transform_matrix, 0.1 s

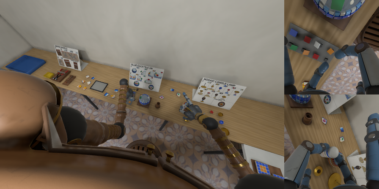R 571 -228 253, 65 37 -67, 50 -87 0, 26, tips 0 -22 178, 127 0 173, 0 24 179, -116 0 177. L 576 325 86, -1 -9 -100, -27 -96 9, 30, tips 0 24 163, 146 0 157, 0 -25 163, -142 0 161. Base. Head 18 57. Camera 101 20 1040, 51 17 -84, 31 -95 0
right matrix: 0.578 0.496 0.648 0.571 0.329 -0.868 0.371 -0.228 0.747 -0.001 -0.665 0.253; gripper: 0.026; thumb: 0.000 -0.022 0.178; index: 0.127 0.000 0.173; middle: 0.000 0.024 0.179; ring: -0.116 0.000 0.177
left matrix: 0.962 -0.273 -0.014 0.576 -0.273 -0.958 -0.088 0.325 0.011 0.089 -0.996 0.086; gripper: 0.030; thumb: 0.000 0.024 0.163; index: 0.146 0.000 0.157; middle: 0.000 -0.025 0.163; ring: -0.142 0.000 0.161
base: 0.000 0.000 0.000
head: 0.313 0.999

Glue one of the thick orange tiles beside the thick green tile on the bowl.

right gripper: 0.011; thumb: 0.000 -0.013 0.173; index: 0.130 0.000 0.170; middle: 0.000 0.009 0.173; ring: -0.115 0.000 0.177
left matrix: 0.946 -0.324 0.003 0.573 -0.324 -0.946 -0.008 0.334 0.005 0.006 -1.000 0.070; gripper: 0.029; ring: -0.146 0.000 0.157
head: 0.311 1.000
